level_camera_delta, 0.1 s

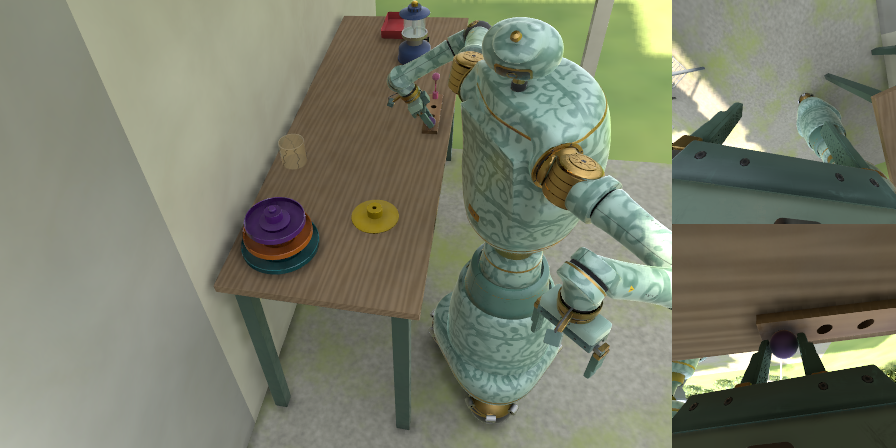R 223 1209 1681, 51 86 -2, 6 -1 100, 37. L 328 927 556, 0 100 0, -56 0 83, 110. Base. Camera 1246, -7 71 70, 100 10 0

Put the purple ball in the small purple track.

R495487494499493501498 L500500500 B500500500
